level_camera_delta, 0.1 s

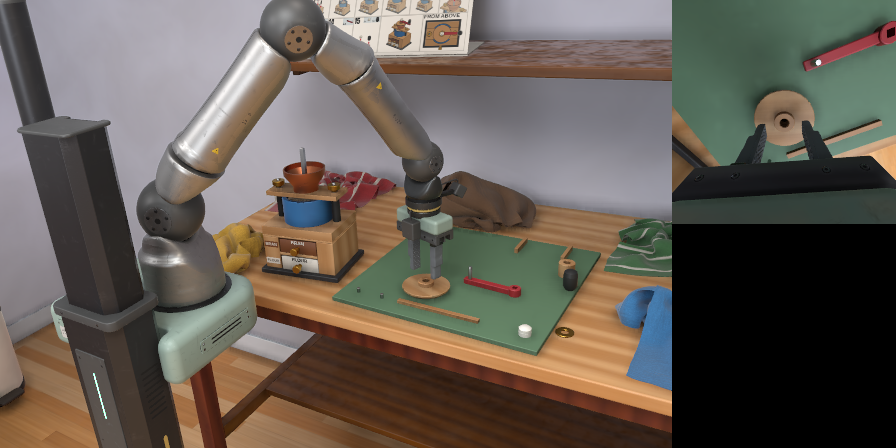R 131 590 1141, 0 100 0, 59 0 -80, 47. Base. Camera 649, -3 39 92, 100 8 0

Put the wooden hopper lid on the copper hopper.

R500519500499501499500 B500500500
